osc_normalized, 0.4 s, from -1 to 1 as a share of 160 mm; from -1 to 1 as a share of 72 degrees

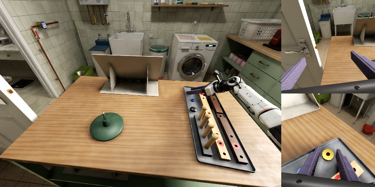R 635 -542 24, 72 28 -64, 37 -93 1, 45. L 450 397 331, 89 -16 -42, -17 -98 0, 128. Base. Camera 152 -25 502, 74 -23 -63, -30 -95 0

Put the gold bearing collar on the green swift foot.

[0.000, 0.000, 0.000, -0.003, 0.001, 0.000, 1.00, 0.000, 0.000, 0.000, 0.000, 0.000, 0.000, -1.00, 0.000, 0.000, 0.000]
